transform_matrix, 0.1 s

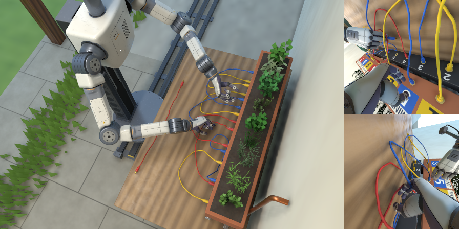R 616 -205 37, 68 -14 -72, 20 98 0, 22, tips 23 32 125, 24 70 126, 6 68 126, -10 40 66, -22 39 59. L 707 -18 168, 99 4 -16, 6 83 55, 27, tips 15 -26 124, 24 -68 125, 6 -68 125, -10 -40 66, -21 -39 59. Base. Camera 746 -736 1422, -23 37 -90, 94 32 -10
right matrix: -0.701 0.203 0.684 0.616 0.146 0.979 -0.141 -0.205 -0.698 0.001 -0.716 0.037; gripper: 0.022; thumb: 0.023 0.032 0.125; index: 0.024 0.070 0.126; middle: 0.006 0.068 0.126; ring: -0.010 0.040 0.066; little: -0.022 0.039 0.059
left matrix: -0.158 0.057 0.986 0.707 0.551 0.833 0.040 -0.018 -0.819 0.550 -0.164 0.168; gripper: 0.027; thumb: 0.015 -0.026 0.124; index: 0.024 -0.068 0.125; middle: 0.006 -0.068 0.125; ring: -0.010 -0.040 0.066; little: -0.021 -0.039 0.059
base: 0.000 0.000 0.000

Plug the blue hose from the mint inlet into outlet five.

right matrix: -0.701 0.202 0.684 0.616 0.145 0.979 -0.141 -0.204 -0.699 0.001 -0.716 0.037; gripper: 0.038; thumb: 0.069 0.079 0.095; index: 0.026 0.133 0.107; middle: 0.005 0.133 0.119; ring: -0.016 0.082 0.119; little: -0.028 0.057 0.097
left matrix: -0.158 0.057 0.986 0.707 0.551 0.833 0.040 -0.018 -0.819 0.550 -0.163 0.168; ring: -0.010 -0.041 0.066
